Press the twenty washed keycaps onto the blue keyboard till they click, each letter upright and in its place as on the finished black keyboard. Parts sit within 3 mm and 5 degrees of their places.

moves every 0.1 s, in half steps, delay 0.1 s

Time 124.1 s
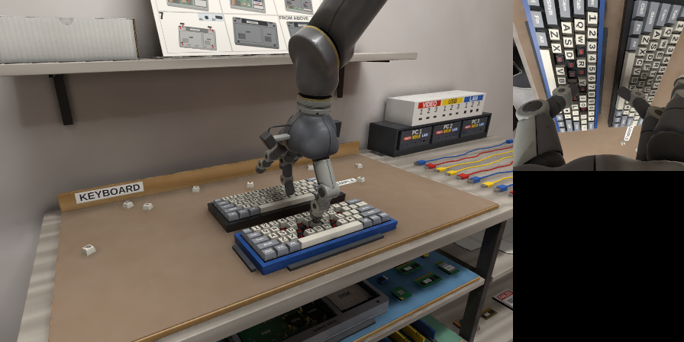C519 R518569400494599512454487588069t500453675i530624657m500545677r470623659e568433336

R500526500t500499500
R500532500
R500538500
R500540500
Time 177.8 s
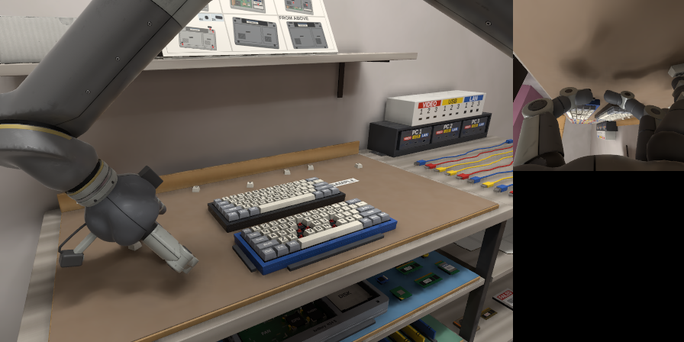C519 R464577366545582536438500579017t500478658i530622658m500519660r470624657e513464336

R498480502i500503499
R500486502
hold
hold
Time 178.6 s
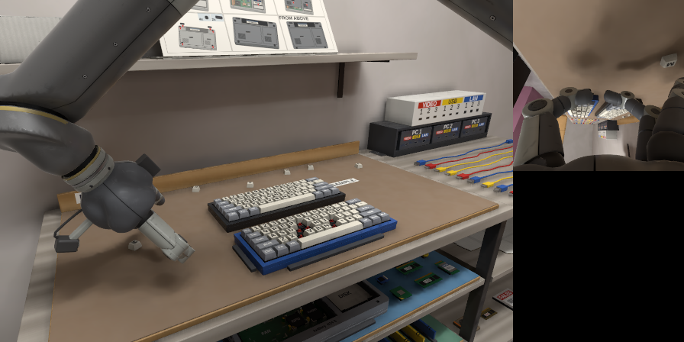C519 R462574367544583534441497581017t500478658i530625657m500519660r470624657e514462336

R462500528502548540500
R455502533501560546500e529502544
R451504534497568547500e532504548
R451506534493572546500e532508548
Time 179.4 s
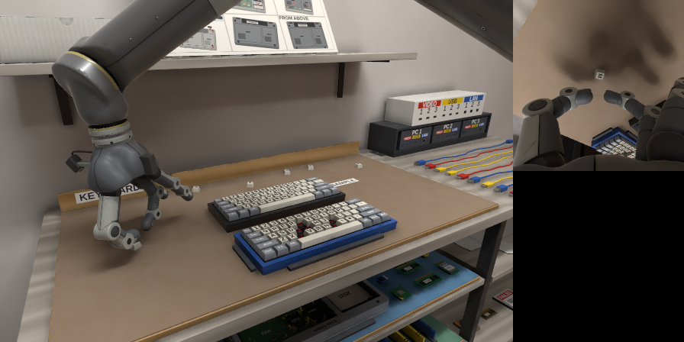C519 R441577380505600503538495592017t500478658i530625657m500519660r470624657e524466353

R479506511494520511500
R491504505
hold
hold
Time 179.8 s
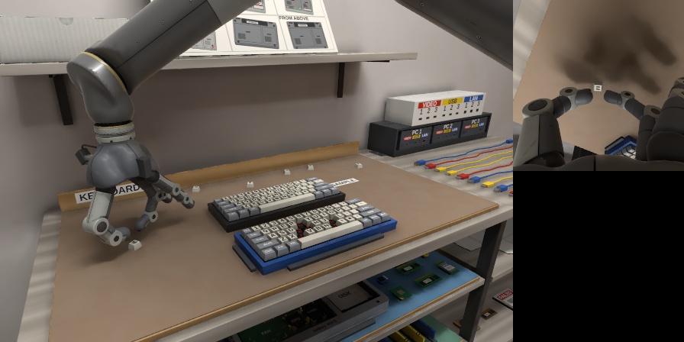C519 R438578381500600500546500589017t500478658i530625657m500519660r470624657e524468355

R500500500
hold
R500508500
R500516500
R500520500
R500518500t500504500m500496500
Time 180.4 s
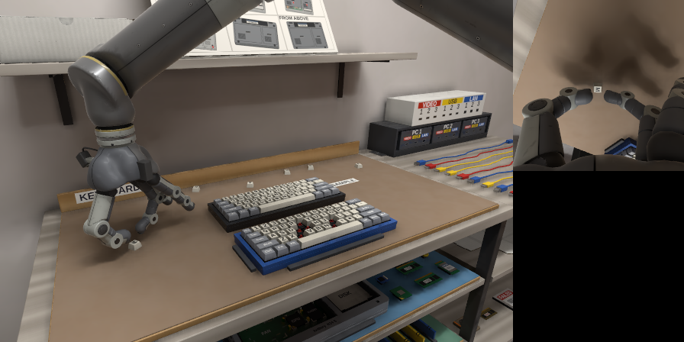C519 R438579381500600500546500589017t500478658i530625657m500519660r470624657e524469355

R500512500t500505500m500495500
R500506500m500495500
Rt500504500m500495500
Rt500503500m500495500
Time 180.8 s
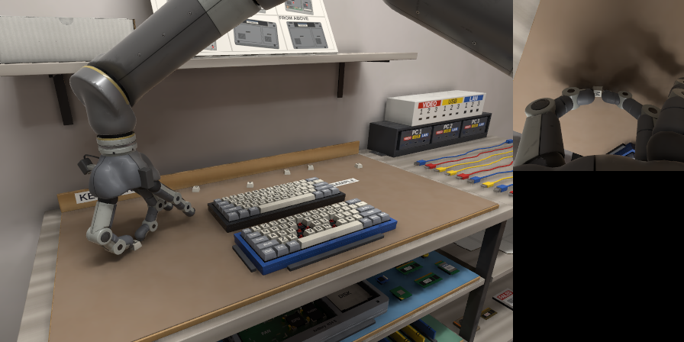C519 R438582381500600500546500589008t500483658i530625657m500514660r470624657e523470355

Rt500499500m500498499
R502498500t500500498i500497503m500497497r500496504
R508488501500498500500i500495505r500493506
R521474503500490502500t500503499i500494505m500496499r500493506
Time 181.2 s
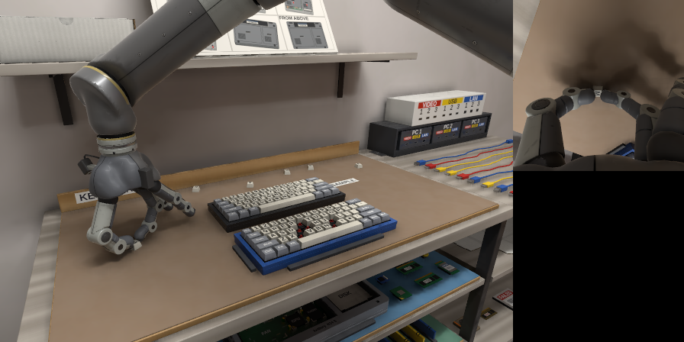C519 R439582381500600500546500589008t500482658i530624658m500513660r470623659e524469355

R549466504500470502500i500495504m500497499r500495504e550460510
R580466506500448500500r500495504e571450513
R600470507500436500500i500501499e585444511
R612478507500430498500e592446508
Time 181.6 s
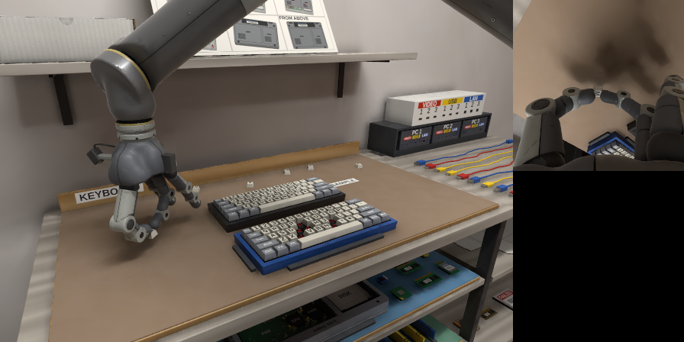C519 R452575383499600501518500598007t500482658i530614666m500513660r470616665e539458357

R621484507500432498500e595450501
R625488509500438498500e596454495
R625490509500450498500e593456487
R625492509500460498500e588458480
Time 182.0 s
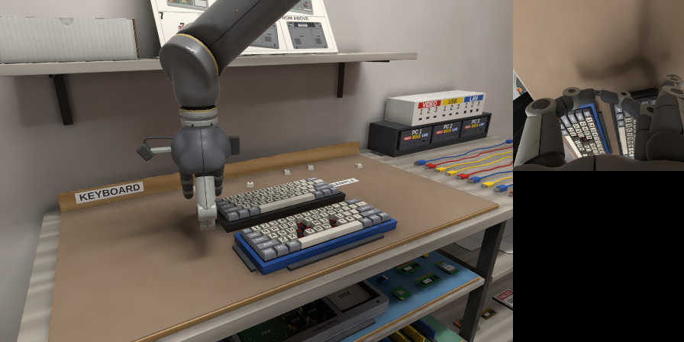C519 R476572384499600501473498596007t500483658i530614666m500513660r470614666e556450357

R625496507500476498500e583462473
R627498509500490498500
R625502509
R621504507500500500500
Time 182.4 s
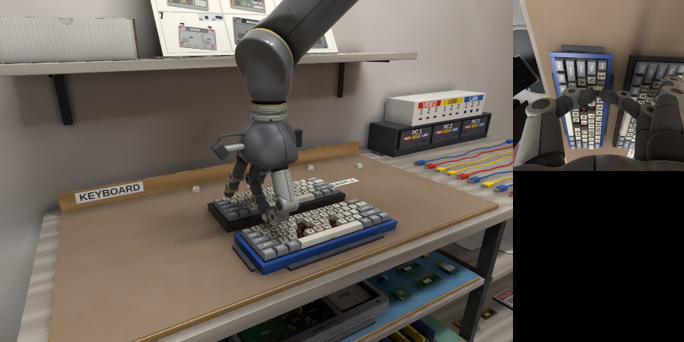C519 R507571386499600502453497588007t500483658i530614666m500513660r470614666e578439348

R606508506
R586510505
R556512506
R531510503e516502501
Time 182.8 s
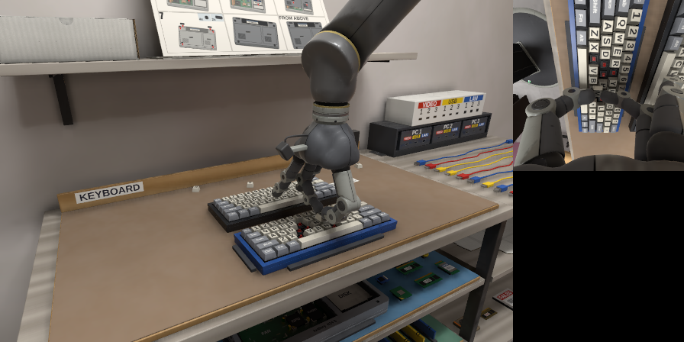C519 R529573388498600502453497588007t500483658i530614666m500513660r470614666e587435342

R514506500
hold
hold
hold
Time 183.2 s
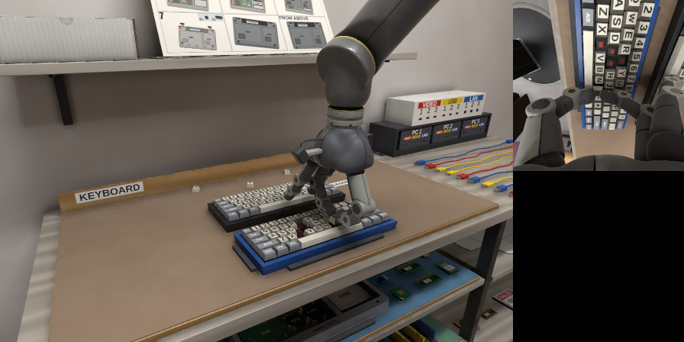C519 R532574388498600502453497588007t500483658i530614666m500513660r470614666e588435343

R501504504
R499510504500498500500
R498512502
R500510500
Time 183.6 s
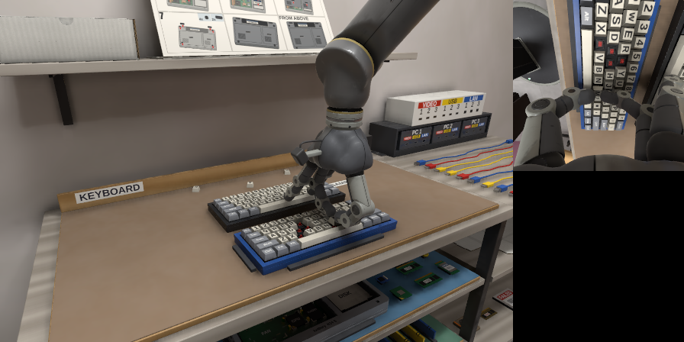C519 R532575389499600502452497588007t500483658i530614666m500513660r470614666e588436344

hold
R500502500i500502498m500498499
Rt500501500i500501499m500499500
Rt500499500i500501499m500501500
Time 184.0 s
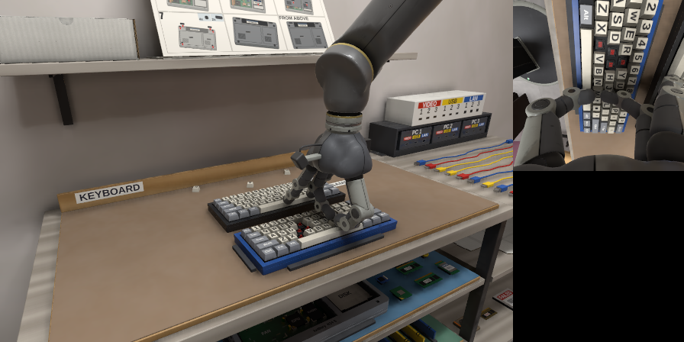C519 R532576389499600502452497588007t500483658i530612667m500513660r470614666e588437345

Rt500497500m500502500
Rt500496500i500503498m500503500
Rt500498500i500507495m500503500r500505496
Ri500506495r500508494
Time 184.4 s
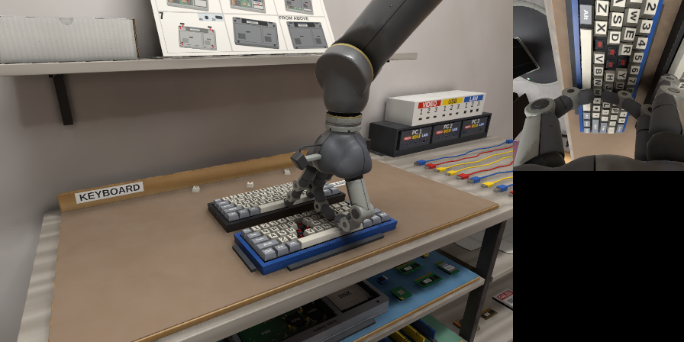C519 R532576389499600502452497588012t500480658i530611668m500515661r470614666e588437345

Rt500501499i500506495r500508493
Rt500498500i500508493m500504500r500506495
R500496500502500500500t500489501i500509493m500512500
R500492500504500501500t500486500m500514500r500502498
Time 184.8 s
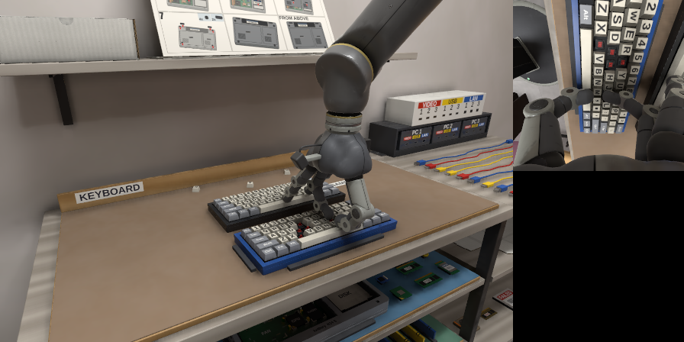C519 R532576389499600502452497588016t500479658i530620661m500519661r470623658e588436344

R498490498505500503500
R500492498505502503500i500501499r500501499
R500496500r500504496
hold
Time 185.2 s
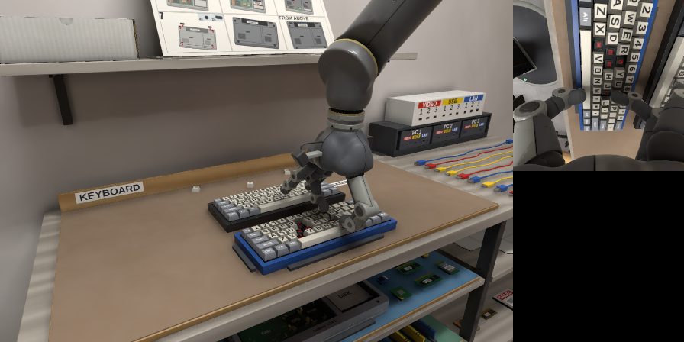C519 R532574389497600506453493588041t500467658i530624657m500531661r470622660e588435341

hold
Rr500504496
R498498502t500498500m500503499
R494490513502500502500t500494507m500511512
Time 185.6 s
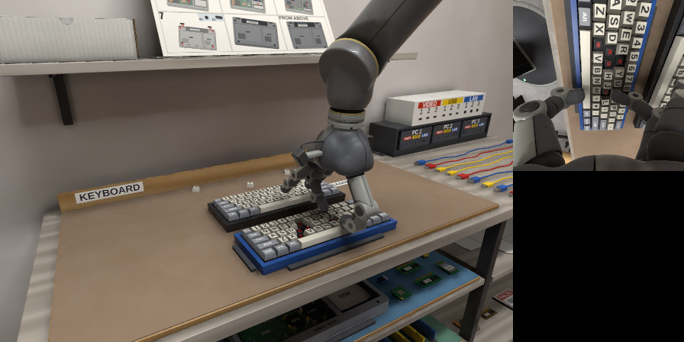C519 R532574389497600506453493588042t500466658i530624657m500531661r470622659e588435341

R486480526507500503500t500488515m500509514
R481478535507500503500t500488515
R480480538507498503500m500505506
R485488531505498503500t500496504m500504503
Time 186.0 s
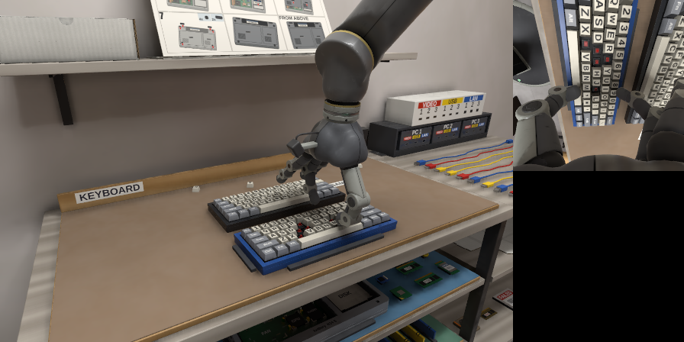C519 R529571394495599509454490588063t500455671i530624657m500542674r470622659e587435341

R489492520504500501500t500498501
R495496509t500502499
Rt500502499
hold
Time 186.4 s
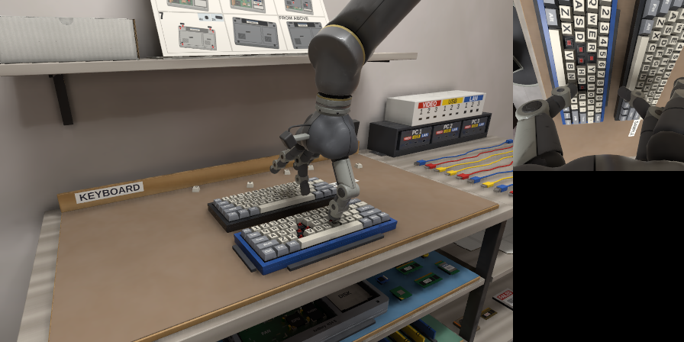C519 R526569399494599512453487587072t500451675i530624657m500546676r470622659e587435342

R500502500
R500506500
R500512500
R500522500
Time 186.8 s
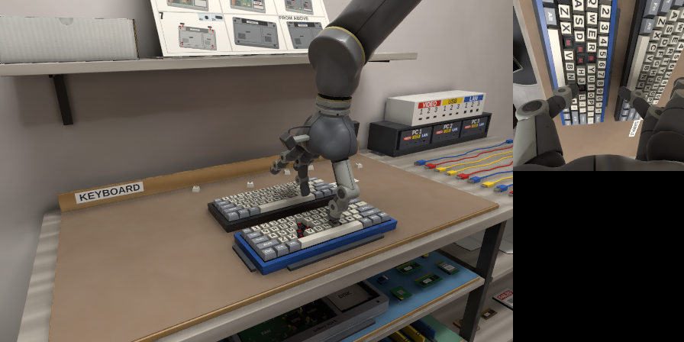C519 R526570399494599512453486587070t500452675i530624657m500546676r470622659e586436343

R500530500
R498536500
R498540502
R498540502
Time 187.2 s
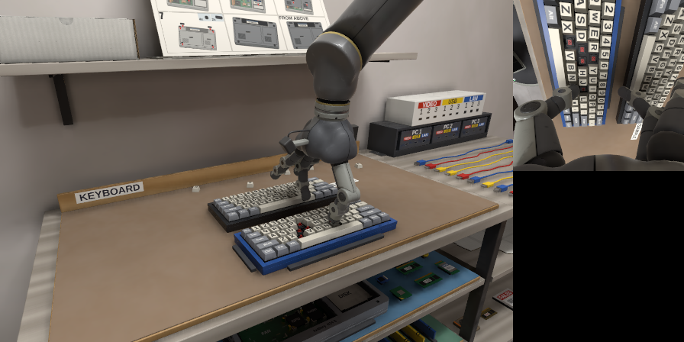C519 R527572398496600508452491587068t500455672i530624657m500546676r470622659e586437346

Rt500497503
Rt500495504
hold
R499530504t500494505
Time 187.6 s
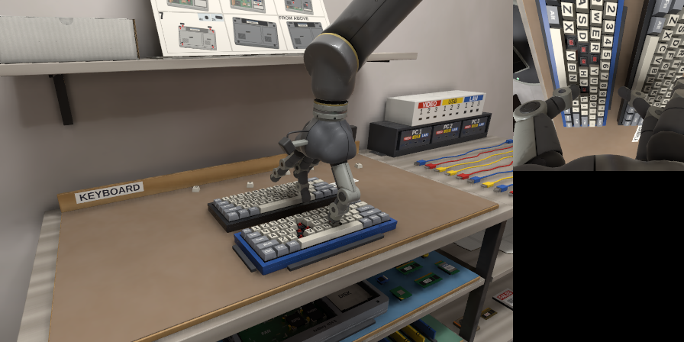C519 R527572398497600507452492587067t500455672i530624657m500546676r470622659e586438347

R499500504t500493505e507486479
R498472502t500499499m500496494r500503497
R500468500511502506500t500508490m500488484
R502478502t500512483m500488485
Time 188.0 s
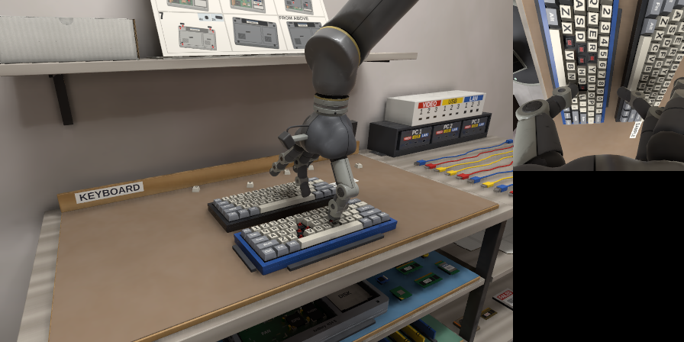C519 R526567399495599511453488587061t500455672i530624657m500539669r470621660e587435342

R508494513503498504500t500511486m500490491
R517498530502492502500t500507491m500491497
R533502556506478499500m500488499
R547508578510464498500t500503500m500493500
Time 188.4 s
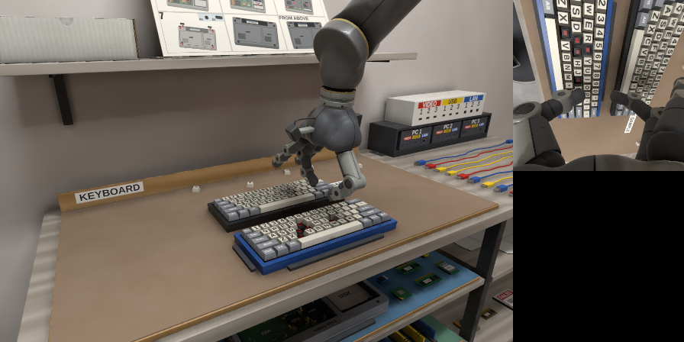C519 R530567406493599513446485583035t500468656i530624657m500526660r470621660e590436343

R555514595510454500500t500504502m500495500e557536544
R560514602512446498500t500506502m500496500e566546546
R563514604516444496500t500506501m500497500e563548543
R560514602517444495500t500505500
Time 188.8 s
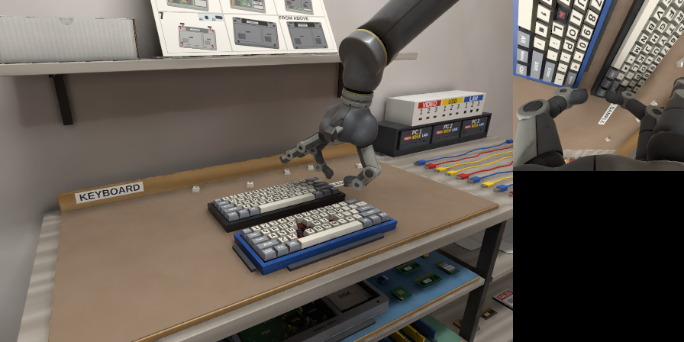C519 R543570428488598518418480553024t500473658i530624657m500520660r470621660e604446354

R560516602517444495500t500504500
R562518602519442495500t500504500
R562518602519444493500t500500499m500498499r500503497
R562516602521446491500t500501499i500495504m500497499r500501499e552570536
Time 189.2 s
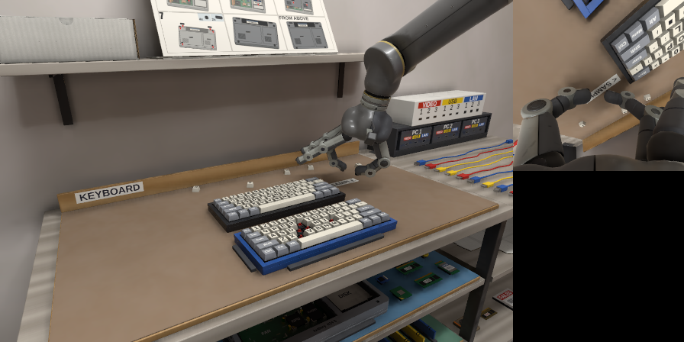C519 R555573448483596524403479515020t500476658i530624657m500519660r470621660e614456360

R560516602521446491500i500500499m500499499r500504497
R560518600521450491500t500502499i500497503m500498499r500502498
R552516587519458493500t500502500i500503498m500502501r500504496
R539512571515468494500
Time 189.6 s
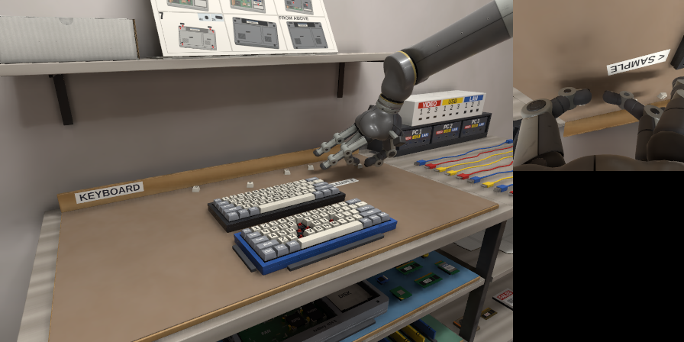C519 R570577473478593530406487470017t500477657i530623658m500517659r470622659e626476370

R528508548509482495500
R515506528
R506504511502498500500
R502500502502500500500
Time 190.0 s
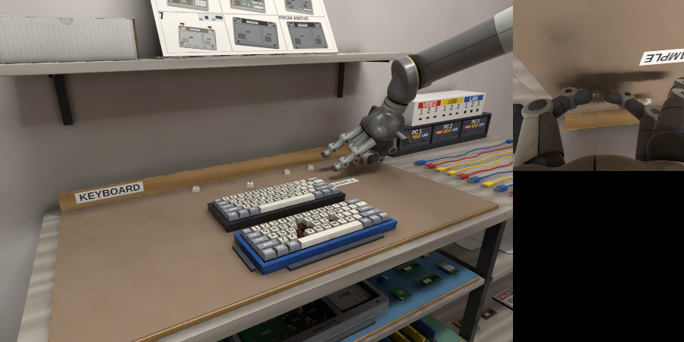C519 R574579481477592531408490461018t500478658i530625657m500519660r470624657e626482373

hold
hold
R495504507
R492508513
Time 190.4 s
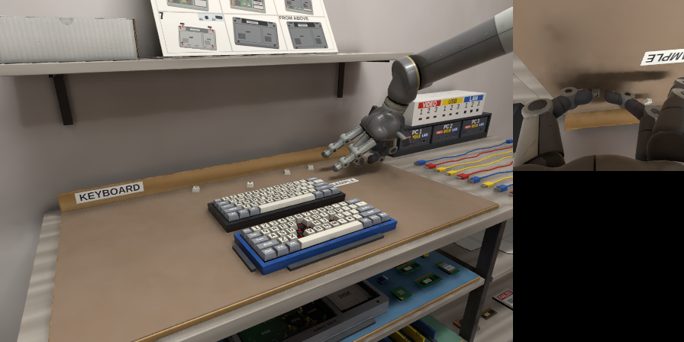C519 R574579481477592532408490462018t500478658i530625657m500519660r470624657e625482373

R491512520
R491512522
R491510522
R493510517t500504500m500496500
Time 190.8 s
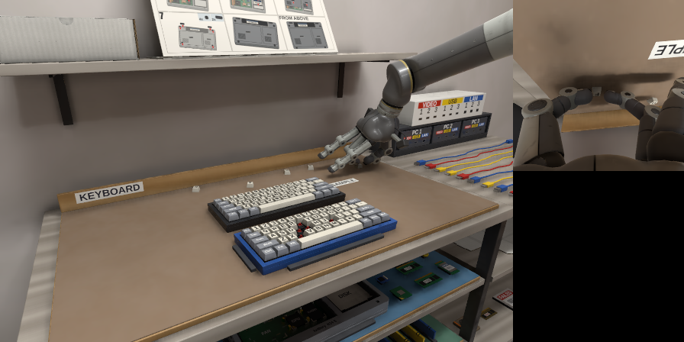C519 R572581486477592532408490461018t500478658i530625657m500519660r470624657e622486377

R496506513t500505500m500495500
R499502506m500495500
Rt500504500m500495500
Rt500503500m500495500
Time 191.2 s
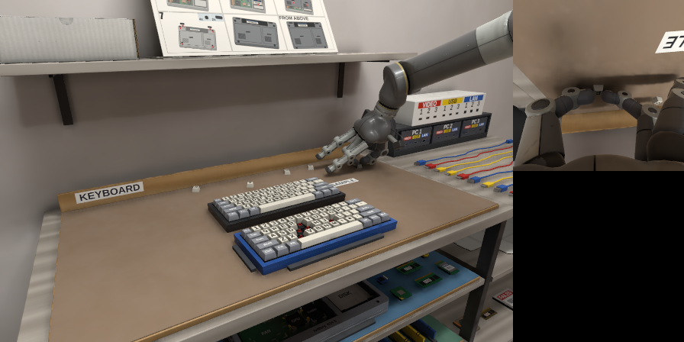C519 R571582487477592532408490462009t500482658i530625657m500515660r470624657e621487378

Rt500500499i500499501m500497498r500499501
R498500498i500496503r500494505
R495488493i500495504m500497497r500493506e507496495
R489474479t500502499i500495504m500496498r500493506
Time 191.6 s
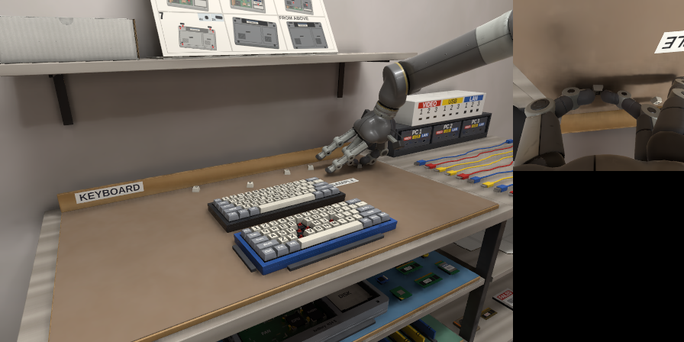C519 R570581487477592532408491461009t500482658i530620660m500514660r470620661e622487377

R472466448500498502500i500493506r500493505
R455466418498496502500i500493505m500497499r500494505
R444472397498496500500i500496503r500495503
R438478388498496500500e505432453
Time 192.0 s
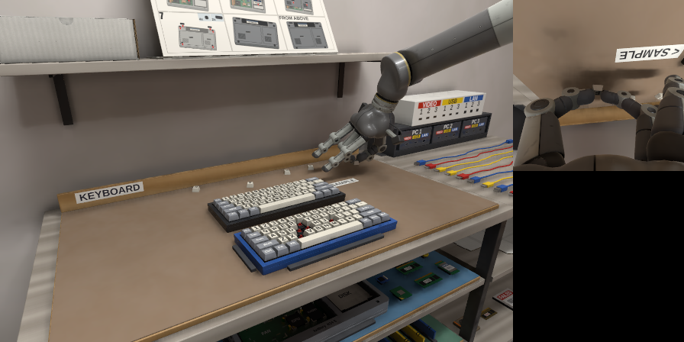C519 R563575473476592532409490460009t500482658i530614666m500514660r470614666e624478372

R435484385498494502500i500498501
R435488385498494502500
R433490383498494500500
R433492383496494501500
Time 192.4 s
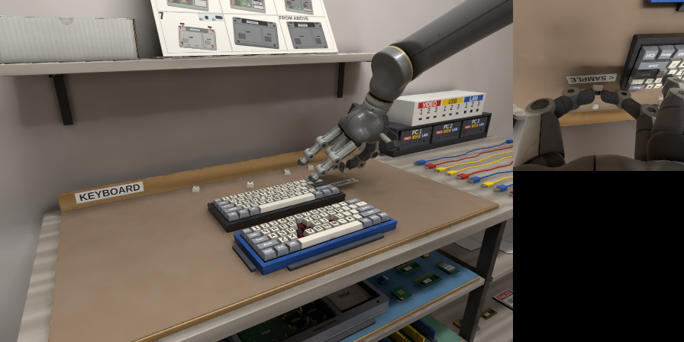C519 R547571444474592531411489456009t500482658i530611667m500514660r470611667e621458359

R435494383e470446462
R435496385498496500500e462446461
R433498385500494500500e447444460
R433502383500494500500e437446457
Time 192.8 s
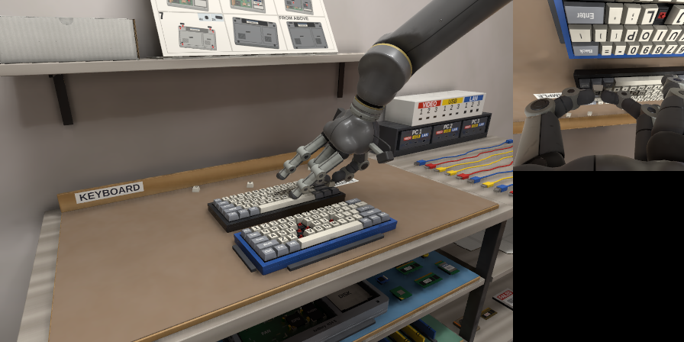C519 R533570418473592530412489453009t500482658i530611667m500514660r470611667e611445349

R435504385500494498500e428448457
R438506388e422454455
R446508401500496500500e427464459
R455510420e440474469
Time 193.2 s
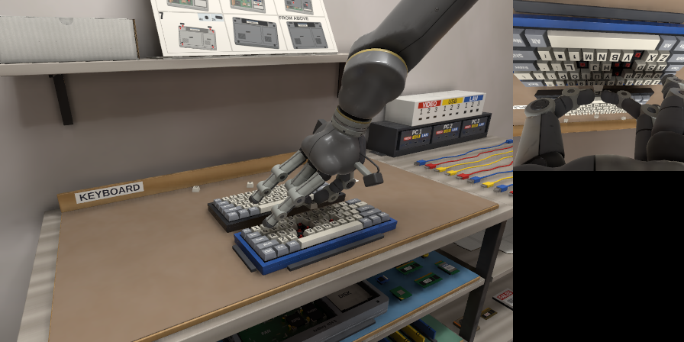C519 R519572393473592530414491450009t500482658i530611667m500514660r470611667e593434338

R469510446e457486482
R483512470
R492508487
hold
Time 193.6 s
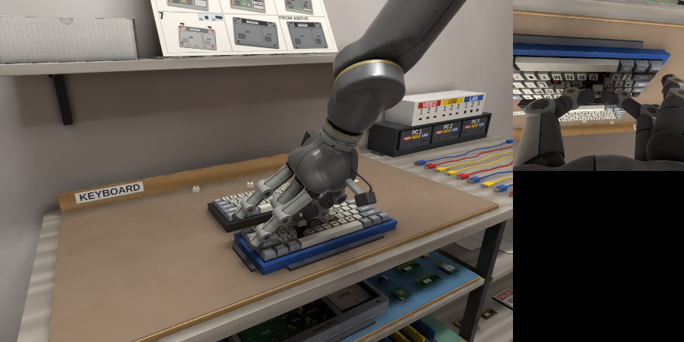C519 R515574385473592529414490450009t500482658i530611667m500514660r470611667e586431335

hold
hold
R500506500501498496500
R500512498503496493500
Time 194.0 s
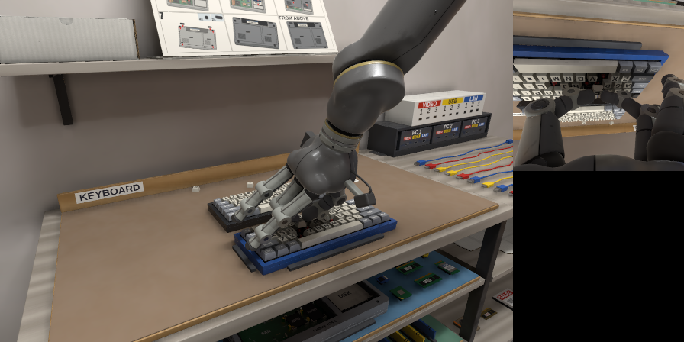C519 R515574385474592529414491449009t500482658i530611667m500514660r470611667e585432336

R498512500
R500510500502500498500
hold
R500502500500500500500i500499500m500497499r500500501
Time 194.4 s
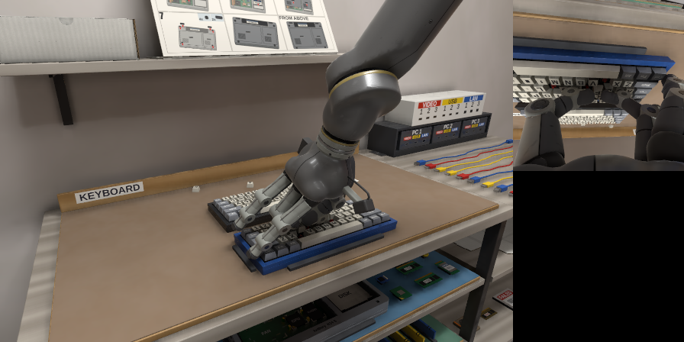C519 R515576385475592530414494449009t500482658i530611667m500514660r470611667e582432337

Rt500501500i500499500m500499500r500500501
Rt500499500i500501500m500501500r500499500
Rt500497500i500501500m500502500r500500499
Rr500500499
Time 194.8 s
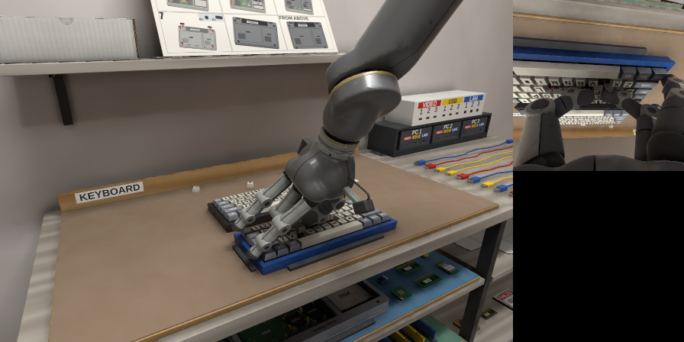C519 R515576385475592530414494449009t500481658i530612667m500514660r470610668e583432337

Rt500499500m500502500
Rt500498500m500505500
R498496500t500490500i500506495m500516500r500507496
R498492500500500498500t500486501i500510493m500521500r500509494
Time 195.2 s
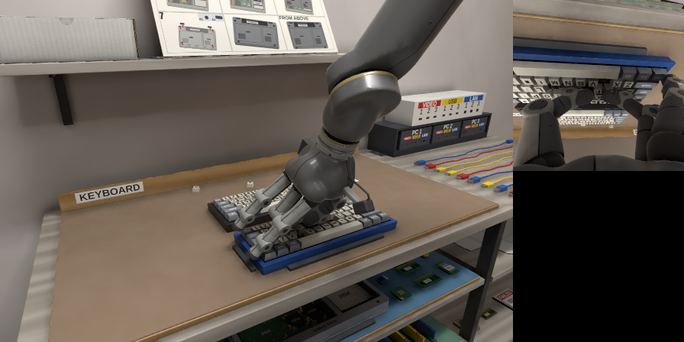C519 R515576385475592530414494449020t500477658i530612667m500520660r470613666e583432337

R500494502493502493500i500510492m500513500r500510493
R500496502484502488500i500507494m500504500r500507494
R498498502479502485500i500503497
R498498500477502483500t500499500e528538560
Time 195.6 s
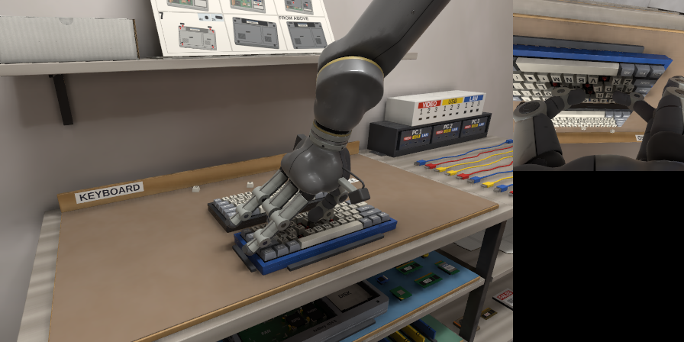C519 R515575385483596521413496450043t500466658i530619662m500533660r470621660e588436344

R498498498475502482500m500499500r500503497
R498496500475504480500i500505496r500503497
R496498501479502483500
R498500500484502488500r500503497
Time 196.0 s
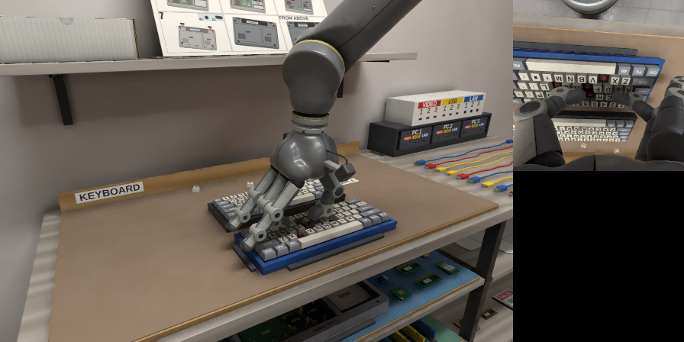C519 R514575384497600504412499452043t500466658i530623658m500532660r470619662e589444355

R500500500491502493500r500503497
Rr500503497
Rr500503497
Rr500504497
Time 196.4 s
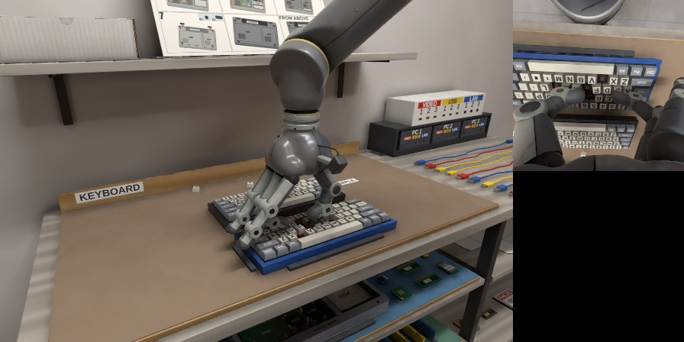C519 R514575384500600500412500453043t500466658i530625657m500532660r470616664e588445357

Rt500505500m500497500r500508493
Rt500513500m500488500
R500502500m500488500
Rt500510500m500489500
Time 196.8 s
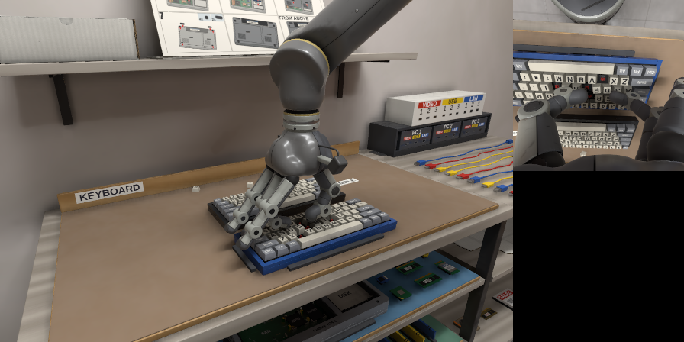C519 R514575384500600500412500453025t500475659i530625657m500523660r470621661e588445357

R500502500t500499499i500499501m500499499r500503497
R500502500i500500499m500498500r500504496
R500504500t500501499i500500499m500498500
R500504500500502500500t500504500i500501499
